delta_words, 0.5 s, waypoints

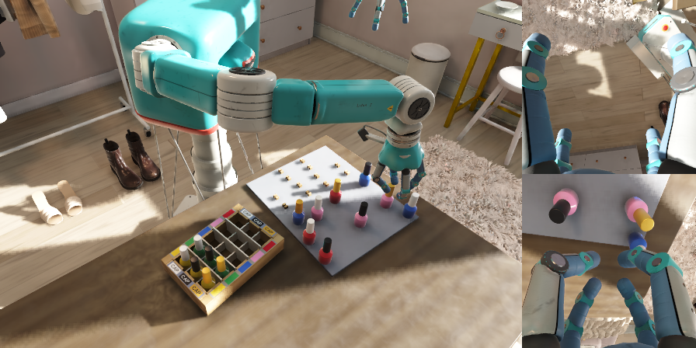R 285 568 560, 14 99 -4, 99 -14 1, 29, tips 0 -21 123, 21 0 123, 0 21 123, -20 0 123. L 322 390 1054, 0 100 0, -33 0 -94, 126, tips 0 73 123, 73 0 123, 0 -73 123, -73 0 123. Base. Camera 692, -1 68 73, 100 1 0

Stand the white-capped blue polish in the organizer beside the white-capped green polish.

R right 55 down 23 away 21 tipnear 1 tipright 2 open 1t500500500i501500500m500500500r500500500 L right 0 B500500500
